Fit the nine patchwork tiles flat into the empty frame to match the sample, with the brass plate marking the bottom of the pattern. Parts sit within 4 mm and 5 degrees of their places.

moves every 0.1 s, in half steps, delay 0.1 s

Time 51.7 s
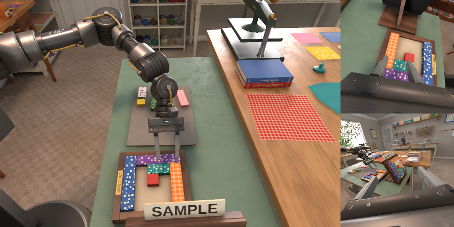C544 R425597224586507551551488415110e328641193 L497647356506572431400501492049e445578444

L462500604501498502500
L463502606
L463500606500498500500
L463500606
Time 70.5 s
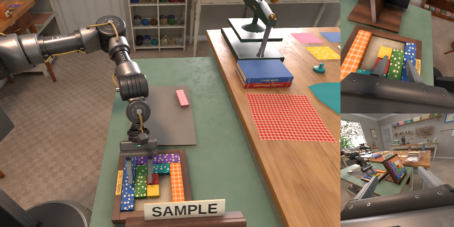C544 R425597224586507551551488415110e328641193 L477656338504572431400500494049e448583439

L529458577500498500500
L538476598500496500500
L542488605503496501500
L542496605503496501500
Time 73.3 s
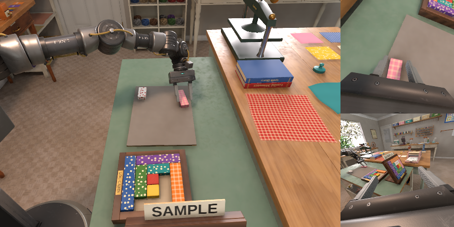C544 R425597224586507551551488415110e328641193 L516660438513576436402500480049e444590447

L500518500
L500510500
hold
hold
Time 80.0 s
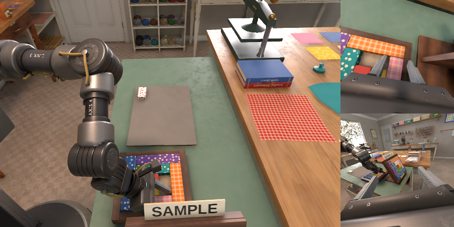C544 R425597224586507551551488415110e328641193 L498660324565576503505500400063e454573372

hold
hold
L499486503
L498460505
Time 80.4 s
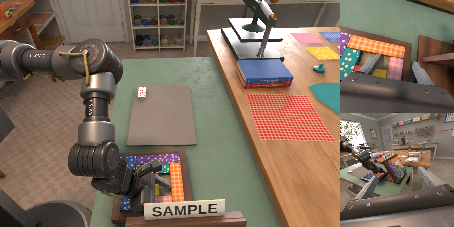C544 R425597224586507551551488415110e328641193 L499660324565576503505500400087e454573372

L493444526
L486442559e498438548
L481458589501500497500e496430565
L478476604e498448578
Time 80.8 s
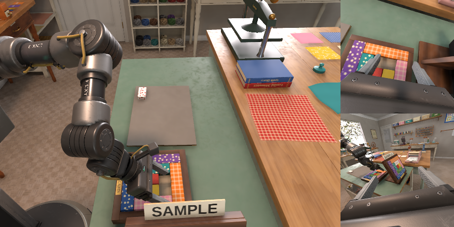C544 R425597224586507551551488415110e328641193 L497649332565576503505500400087e454564378

L476490608e501472592
L477498610500500500500e500484598
L477500610
L476502608502500499500
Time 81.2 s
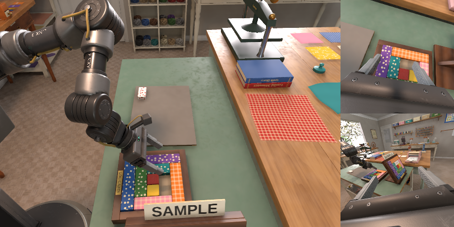C544 R425597224586507551551488415110e328641193 L492647355566575503505500400087e454557397

L475500611
L477500610
L477500610500500500500
L475502611499502498500
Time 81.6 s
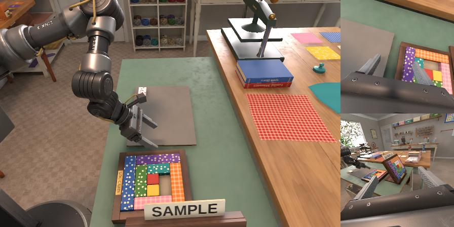C544 R425597224586507551551488415110e328641192 L487647378567574503505500400087e451556419

L476500608
L476500608501500497500
L477500607
L476500608
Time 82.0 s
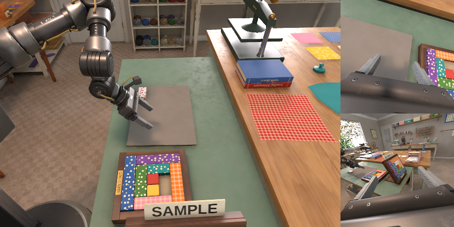C544 R425597224586507551551488415110e328641192 L481647401568573503504500400087e440562448

L476500608
L477500610499500498500
L477500610
L474500609501502497500
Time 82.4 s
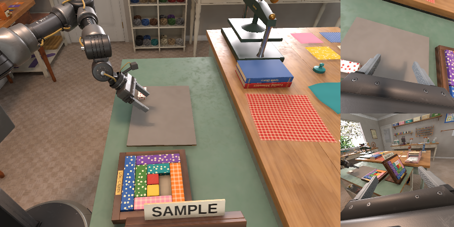C544 R425597224586507551551488415110e328641192 L476647424568573503504500400087e414574476

L474500609
L476504608
L478514604501500497500
L479526597e389560513
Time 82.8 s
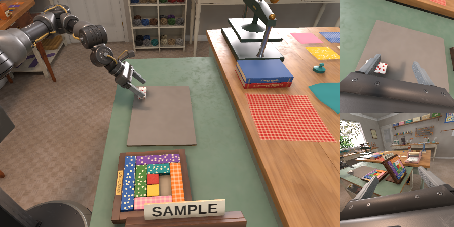C544 R425597224586507551551488415110e328641192 L471647447569572502503500400087e383589489

L483536575
L491544539
L498536513
L501518502
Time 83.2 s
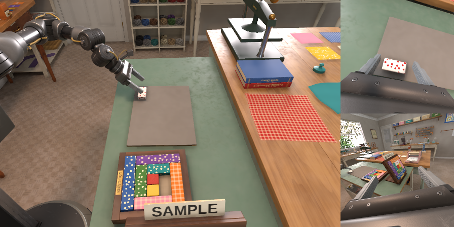C544 R425597224586507551551488415110e328641192 L468656460570572502503500400087e367598491

hold
hold
L500510500500502500500
L500520500500504500500
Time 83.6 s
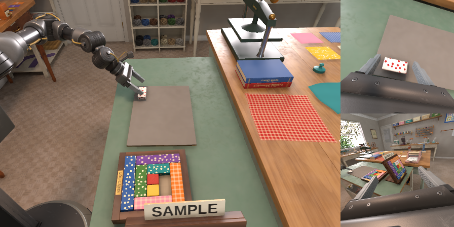C544 R425597224586507551551488415110e328641192 L468657460570572502503500400087e366598491

L499524498
L500520500e504492500
L500514500e507486501
L500508500e505486502
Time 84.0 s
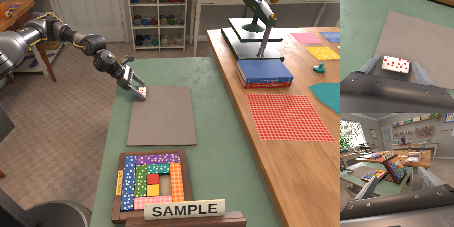C544 R425597224586507551551488415110e328641193 L468662460570572501501500400087e367597491

L499504498
hold
L500500500
hold
L500500500500500500460
L500500500500500500460
